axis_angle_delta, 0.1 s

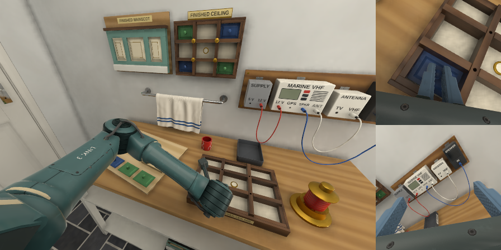R 345 -437 408, 100 4 -7, 1 -92 -40, 110. L 432 82 45, 60 22 -77, 34 -94 0, 12. Base. Head 21 30. Camera 114 32 500, 81 31 -50, 35 -94 0

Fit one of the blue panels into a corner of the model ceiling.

left position: 0.0 0.0 -0.1; rotation: -0.35 0.94 0.00 0.5; gripper: 2.3
base: 0.0 0.0 0.0
